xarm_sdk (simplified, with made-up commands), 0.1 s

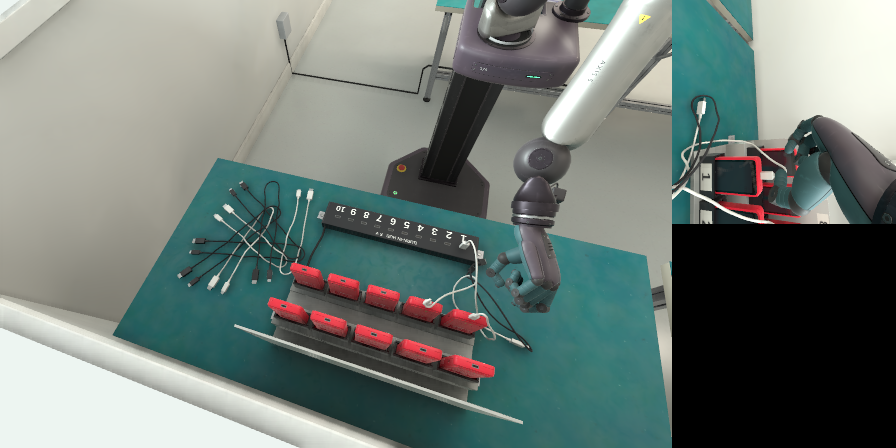R 726 61 193, 52 -35 -78, 70 70 15, 13, tips 17 27 106, 17 67 108, 7 43 74, -10 40 66, -22 39 60. Base. Camera 931 -154 754, -42 -18 -89, -29 95 -6
arm.set_servo_cartesian([726.2, 60.6, 193.4, 168.9, 37.7, 128.0])
arm.set_gripper_position(118)
arm.move_thumb(17.4, 26.6, 106.1)
arm.move_index(17.4, 66.9, 107.7)
arm.move_middle(6.6, 43.1, 73.8)
arm.move_ring(-10.0, 40.3, 66.3)
arm.move_little(-21.5, 38.9, 59.7)
base.move(0.0, 0.0, 0.0)

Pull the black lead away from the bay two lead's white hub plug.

arm.set_servo_cartesian([728.0, 89.6, 179.1, 170.9, 28.7, 119.6])
arm.set_gripper_position(121)
arm.move_thumb(17.3, 26.8, 106.0)
arm.move_index(17.4, 66.8, 108.5)
arm.move_middle(6.6, 43.1, 73.9)
arm.move_ring(-10.0, 40.5, 66.5)
arm.move_little(-21.0, 39.2, 59.1)
